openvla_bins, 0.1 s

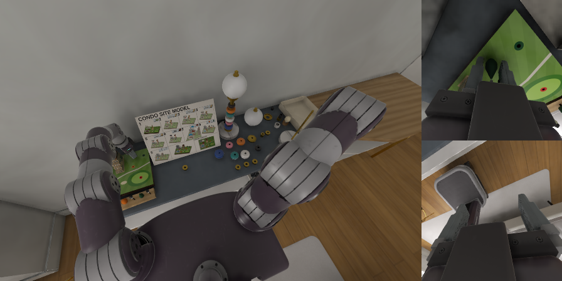R 299 203 748, 0 55 84, 100 -7 4, 94. L -457 80 940, 2 55 83, 76 53 -37, 30. Base. Camera 874, 0 -55 -83

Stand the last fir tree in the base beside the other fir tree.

128 128 128 128 128 128 255 128 128 128 128 128 128 83 128 128 128
